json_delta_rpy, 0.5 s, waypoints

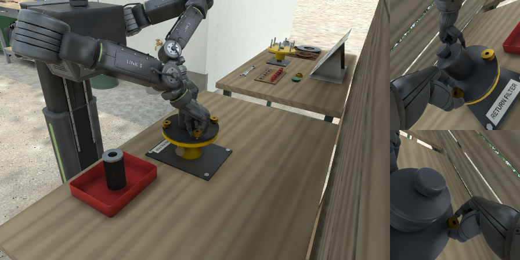R 565 -53 138, -2 -1 -100, 83 56 -2, 11, tips 11 23 104, 13 57 105, 6 36 57, -8 34 51, -18 33 46. L 450 60 138, 0 0 -100, -97 25 0, 11, tips 13 -23 104, 12 -57 105, 6 -37 57, -8 -34 51, -17 -33 46. Base. Camera 906 -682 572, -42 75 -51, 86 51 4

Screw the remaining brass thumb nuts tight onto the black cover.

{"right": {"position": {"x": 0.8, "y": 0.9, "z": 1.8}, "rotation": {"roll": 0.9, "pitch": -0.9, "yaw": -53.7}, "grip": 0.00, "thumb": {"thumb_x": 3.6, "thumb_y": 14.4, "thumb_z": -3.9}, "index": {"index_x": 2.0, "index_y": -16.1, "index_z": -5.2}, "middle": {"middle_x": 0.0, "middle_y": 0.5, "middle_z": -3.7}, "ring": {"ring_x": -0.2, "ring_y": 0.0, "ring_z": -2.3}, "little": {"little_x": 0.0, "little_y": 1.0, "little_z": -2.3}}, "left": {"position": {"x": 0.4, "y": 1.5, "z": 0.6}, "rotation": {"roll": 0.0, "pitch": -0.2, "yaw": -53.2}, "grip": 0.00, "thumb": {"thumb_x": 0.4, "thumb_y": -15.8, "thumb_z": -4.7}, "index": {"index_x": 2.2, "index_y": 15.7, "index_z": -5.2}, "middle": {"middle_x": 0.0, "middle_y": 0.0, "middle_z": -3.1}, "ring": {"ring_x": -0.5, "ring_y": -0.5, "ring_z": -3.1}, "little": {"little_x": -0.1, "little_y": 0.2, "little_z": -1.8}}, "base": {"forward": 0.0, "left": -0.2, "turn_left": 0.0}}
